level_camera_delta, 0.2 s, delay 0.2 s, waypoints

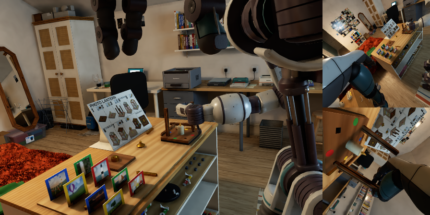R 141 371 1390, 49 -1 87, -87 2 49, 13, tips 21 41 153, 34 74 154, 9 74 154. L -5 -4 255, 0 100 0, 59 0 -81, 119, tips 22 14 152, 30 -130 154, 6 -130 154. Base. Camera 568, -2 25 97, 100 8 0

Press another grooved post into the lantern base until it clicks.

R500510500499500500488t501516495i499491497m499492497 L500500500 B500500500
